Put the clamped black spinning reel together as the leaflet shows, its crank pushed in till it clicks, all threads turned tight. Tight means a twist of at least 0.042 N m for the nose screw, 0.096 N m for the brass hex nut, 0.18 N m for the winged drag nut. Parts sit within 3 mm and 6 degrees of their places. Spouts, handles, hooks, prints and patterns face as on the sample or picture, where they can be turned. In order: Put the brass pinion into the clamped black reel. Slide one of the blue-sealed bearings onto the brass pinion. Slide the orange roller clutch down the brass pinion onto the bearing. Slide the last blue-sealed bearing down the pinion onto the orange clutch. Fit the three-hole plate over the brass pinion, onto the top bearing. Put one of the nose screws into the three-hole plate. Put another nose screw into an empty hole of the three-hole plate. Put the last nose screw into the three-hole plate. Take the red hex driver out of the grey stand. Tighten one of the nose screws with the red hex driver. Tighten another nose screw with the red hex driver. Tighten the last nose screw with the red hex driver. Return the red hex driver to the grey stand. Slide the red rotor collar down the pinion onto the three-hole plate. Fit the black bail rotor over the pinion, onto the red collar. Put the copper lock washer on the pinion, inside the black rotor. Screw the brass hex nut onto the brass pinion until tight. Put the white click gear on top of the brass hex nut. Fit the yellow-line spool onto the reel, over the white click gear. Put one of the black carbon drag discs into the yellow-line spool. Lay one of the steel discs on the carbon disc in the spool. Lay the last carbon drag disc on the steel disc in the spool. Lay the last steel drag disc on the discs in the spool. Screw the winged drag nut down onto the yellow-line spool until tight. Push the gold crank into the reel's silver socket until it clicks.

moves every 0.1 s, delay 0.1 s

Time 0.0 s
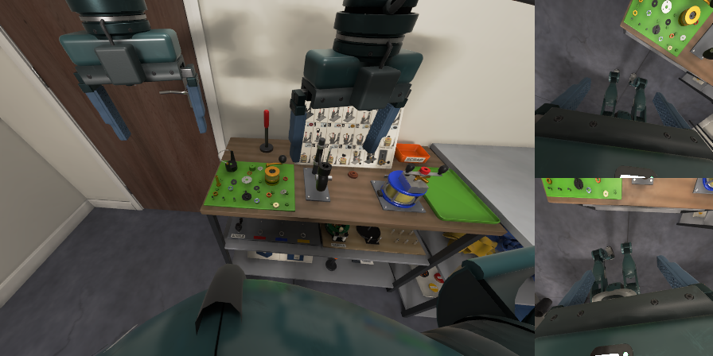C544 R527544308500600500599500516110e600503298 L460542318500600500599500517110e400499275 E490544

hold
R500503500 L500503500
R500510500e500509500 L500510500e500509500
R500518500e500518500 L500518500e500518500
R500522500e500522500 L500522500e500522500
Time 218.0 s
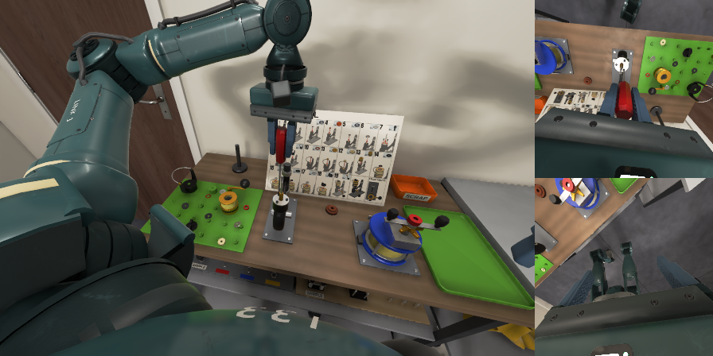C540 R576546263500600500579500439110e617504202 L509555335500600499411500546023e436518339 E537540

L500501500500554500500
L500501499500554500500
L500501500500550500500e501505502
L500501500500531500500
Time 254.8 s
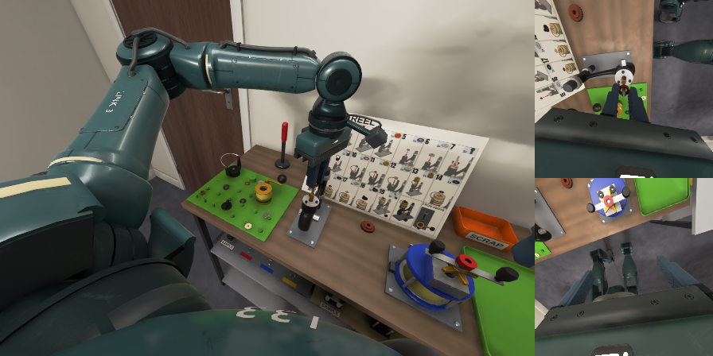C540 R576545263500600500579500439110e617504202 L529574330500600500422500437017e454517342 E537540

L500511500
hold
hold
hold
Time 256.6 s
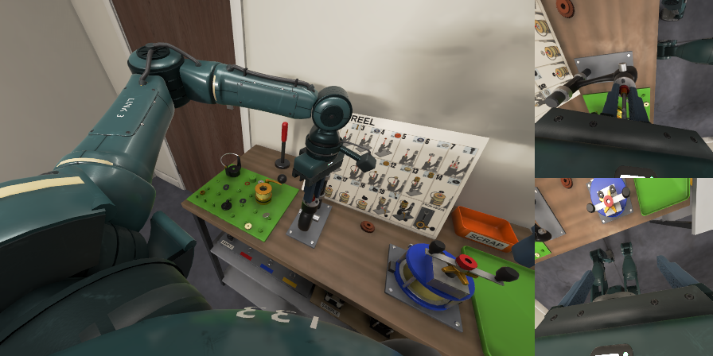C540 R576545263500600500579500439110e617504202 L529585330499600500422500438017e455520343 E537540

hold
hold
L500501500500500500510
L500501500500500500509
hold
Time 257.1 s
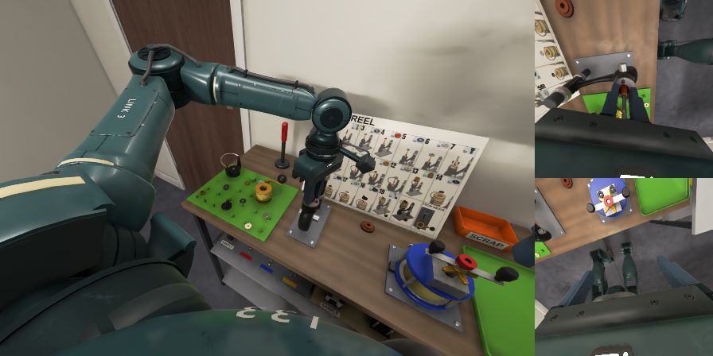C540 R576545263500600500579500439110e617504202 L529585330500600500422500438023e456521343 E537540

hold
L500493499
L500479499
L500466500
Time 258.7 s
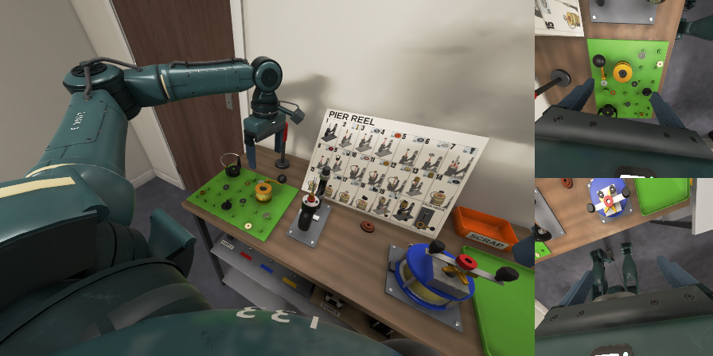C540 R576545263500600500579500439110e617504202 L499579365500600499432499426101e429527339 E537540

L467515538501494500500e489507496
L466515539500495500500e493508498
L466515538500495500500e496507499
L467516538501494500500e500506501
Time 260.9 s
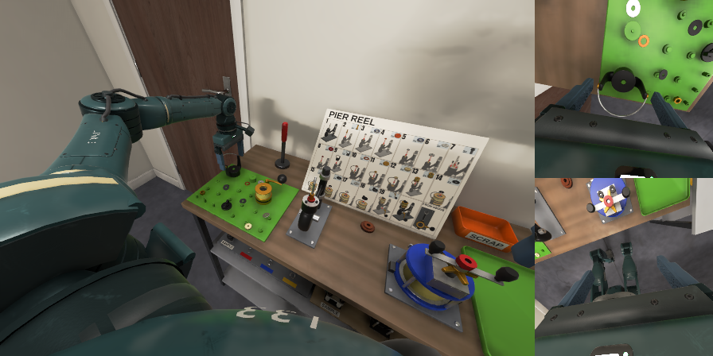C540 R576546263500600500579500439110e617504202 L468607400500600500447500415101e427538339 E537540

hold
hold
L500500500500500500475
hold
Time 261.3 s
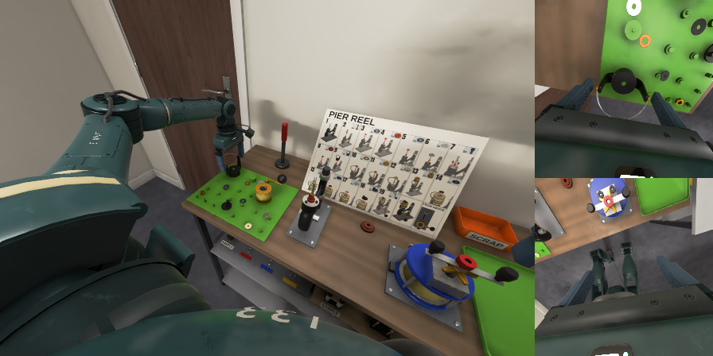C540 R576546263500600500579500439110e617504202 L468609400500600500447500415101e427538339 E537540

hold
hold
hold
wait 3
L501485499e500491500
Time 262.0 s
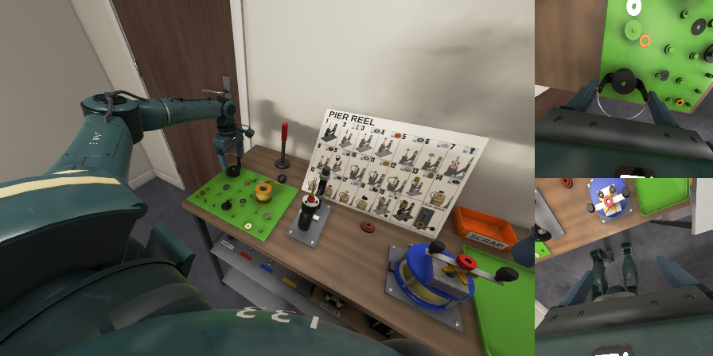C540 R576546263500600500579500439110e617504202 L468609400500600500447500415085e427538339 E537540

L503471497
L512467486
L522469475
L528472468
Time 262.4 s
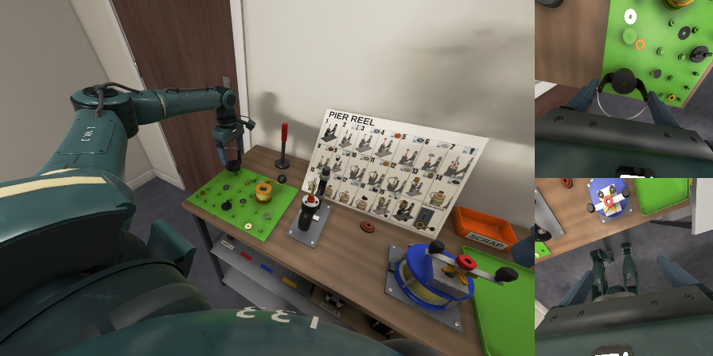C540 R576546263500600500579500439110e617504202 L470599397500600500447500415085e425534338 E537540

L530473465
L531474464
L531474464e504488500
L532474464e507486501
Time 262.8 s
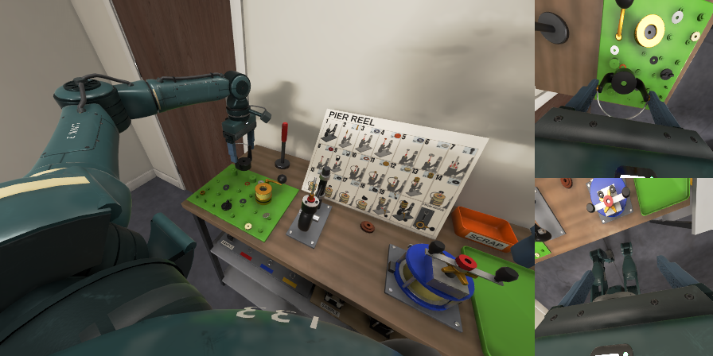C540 R576546263500600500579500439110e617504202 L483587382500600500448500415085e423531337 E537540

L532474465499500500500e511487503
L531474464e514488504
L531475465e517486504
L532474465e518483503
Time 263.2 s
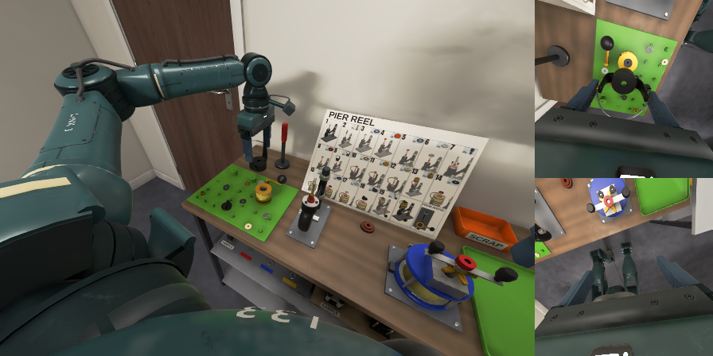C540 R576546263500600500579500439110e617504202 L497575367500600500448500415085e428525338 E537540

L531474464
L531474464
L531474465
L532474465e528478499
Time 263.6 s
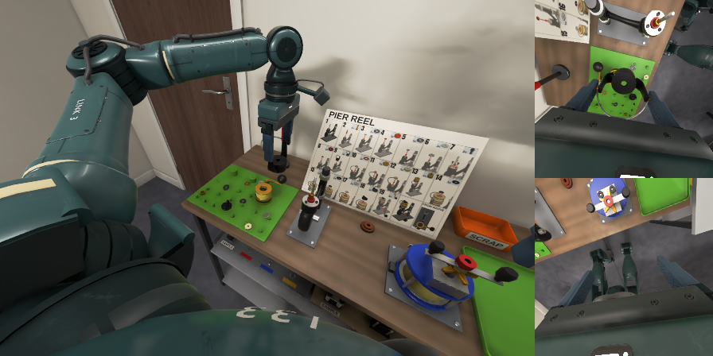C540 R576546263500600500579500439110e617504202 L510564351500600500448500415085e437518339 E537540

L531475465
L530480466
L527489469
L517505481
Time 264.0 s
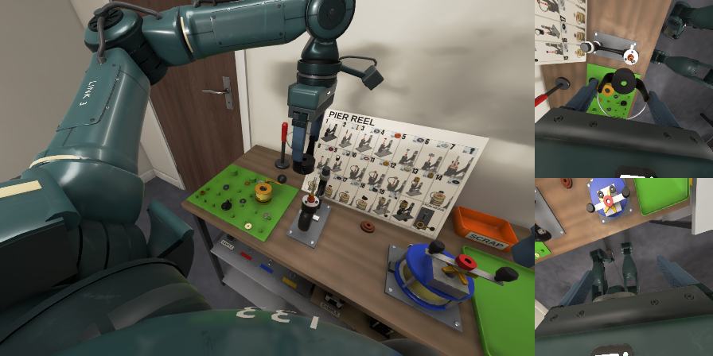C540 R576546263500600500579500439110e617504202 L524553335499600500448500415085e450509338 E537540

L507517492
L502514498
L500505500
hold
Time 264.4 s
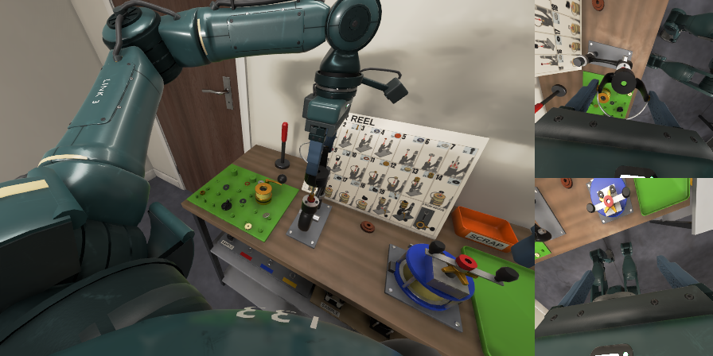C540 R576546263500600500579500439110e617504202 L529557329500600499448499415085e455509339 E537540

hold
hold
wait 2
L500507500501499500500e500499500
L501516500e500502501
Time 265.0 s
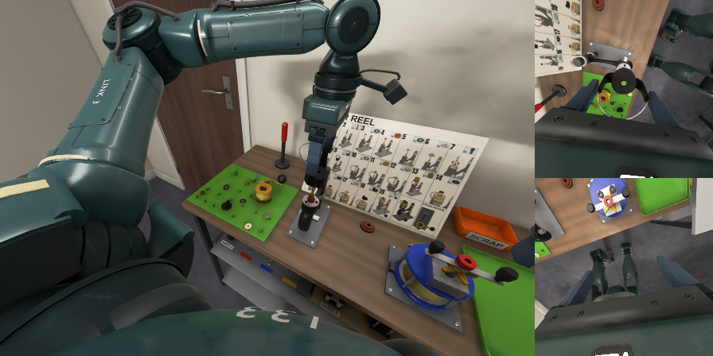C540 R576546263500600500579500439110e617504202 L529558330500600500448500415085e454509339 E537540

L501524500e500507503
L500528501
L500526501
L500520500
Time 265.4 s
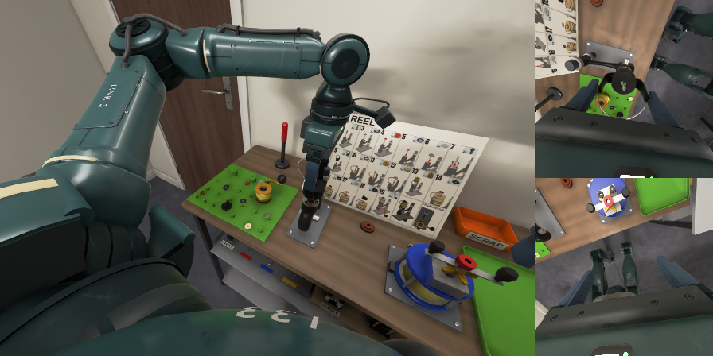C540 R576546263500600500579500439110e617504202 L529568330500600500448500414085e455512340 E537540

L500512499
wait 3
L500500500
L500501500
L499502500
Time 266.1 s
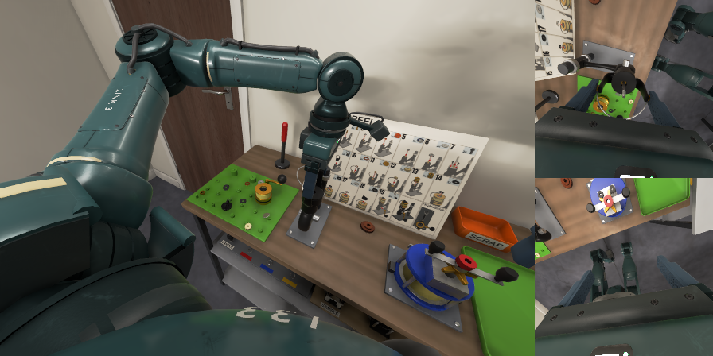C540 R576546263500600500579500439110e617504202 L529573330500600500448500414085e455515341 E537540

L499503500
L500504500
L501505500
L500505500
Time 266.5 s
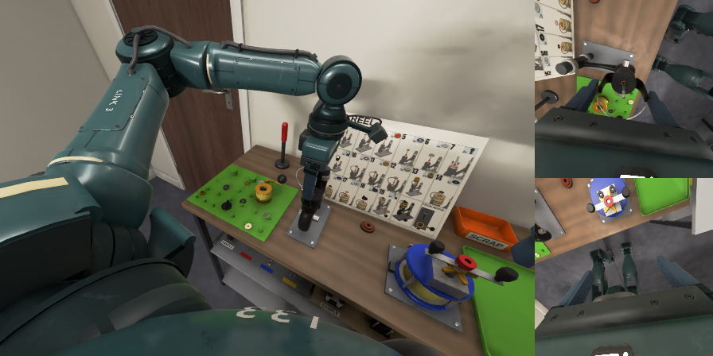C540 R576546263500600500579500439110e617504202 L529574330500600500448500414085e455515341 E537540

L500504500
L500504500
L500504500
L500505500
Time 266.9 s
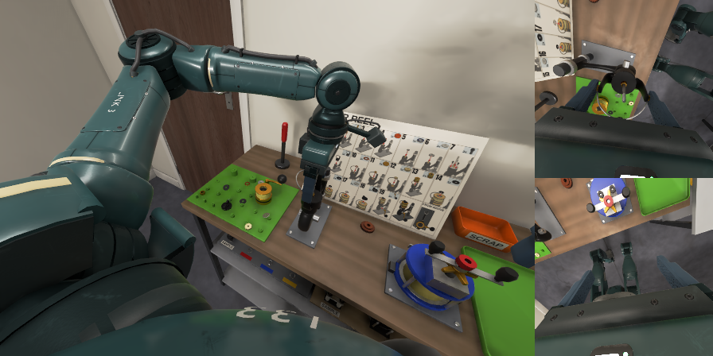C540 R576546263500600500579500439110e617504202 L529576330500600500448500414085e455516342 E537540

L500505500
L500503500
L500501500
hold
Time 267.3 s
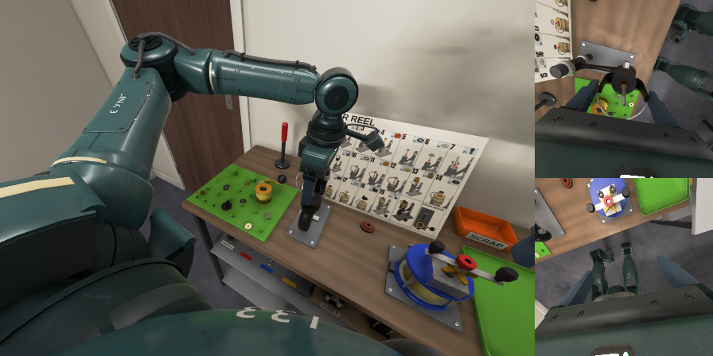C540 R576546263500600500579500439110e617504202 L529578330500600500448500414085e455517342 E537540

hold
L500501500500500500513
hold
hold
hold
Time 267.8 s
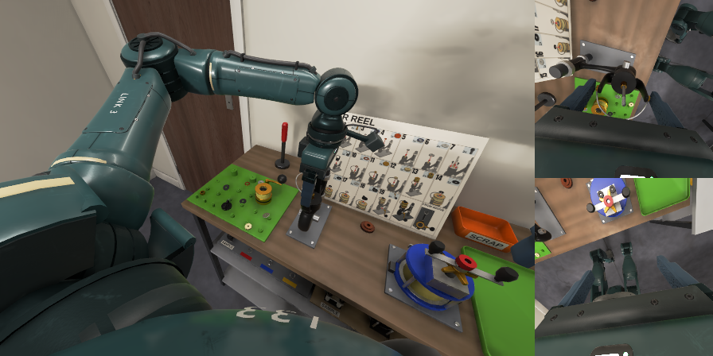C540 R576546263500600500579500439110e617504202 L529578330500600500448500414097e455517342 E537540

L500493500
L500480500e499489496
L496471505500498500500
L488471514500494500500
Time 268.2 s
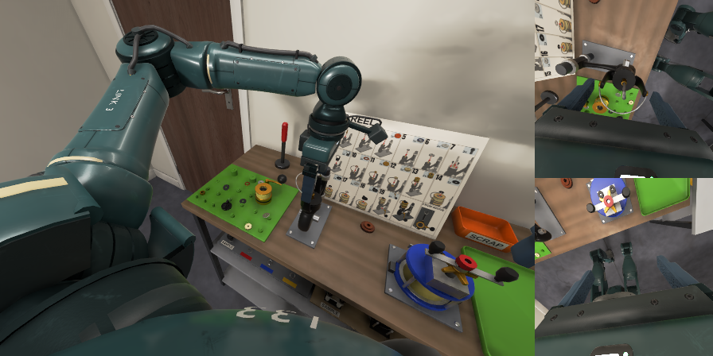C540 R576546263500600500579500439110e617504202 L529572330500600501449500414098e455515341 E537540

L479480524500489500460
L472493533500484500460
L469507537500482500460e470508497
L470518536500482500460
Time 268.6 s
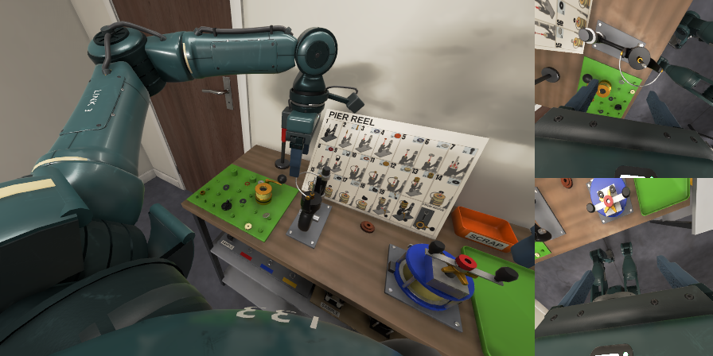C540 R576546263500600500579500439110e617504202 L519566342500600500466500406081e445515340 E537540

L472524534500481500460
L473530531500482500464
L475532530500482500500
L475533530500482500500
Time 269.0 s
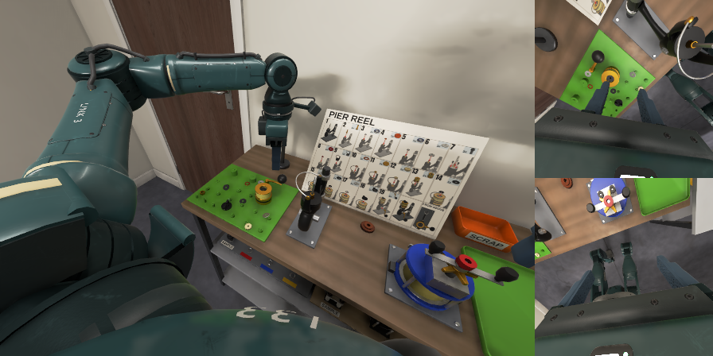C540 R576546263500600500579500439110e617504202 L507577356500600500493500400045e434521339 E537540

L475532529500482500500
L475532529500482500500e490510498
L475533530500482500500
L475532530500482500500
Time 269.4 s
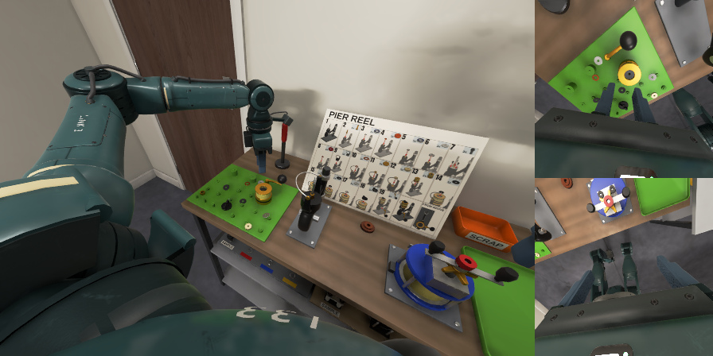C540 R576546263500600500579500439110e617504202 L496592370500600499521499402031e428528338 E537540

L475532529500482501500
L476532529501482500500
L480529524501486500500
L487524515500492500500
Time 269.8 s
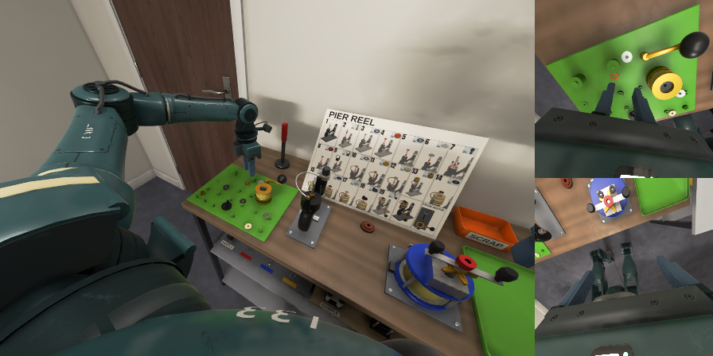C540 R576546263500600500579500439110e617504202 L485606382500600499547499412031e426533339 E537540

L495516507500496500500
hold
L500501500501500500500
hold
